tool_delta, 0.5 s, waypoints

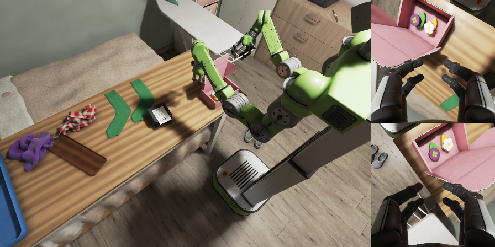R 386 816 1046, -32 95 -7, -93 -32 -18, 40, tips 18 -28 147, 18 28 146, -18 28 147, -18 -28 146. L 132 817 842, 14 94 30, -37 33 -87, 40, tips 19 28 147, 18 -28 147, -18 -28 147, -18 28 147. Base. Camera 1057, 5 85 53, 100 -5 0

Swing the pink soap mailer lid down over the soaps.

R484499540491505554499t500499500i500500500m500500500r500500500 L484501540509504447499t500500500i500500500m500500500r500500500 B500500500
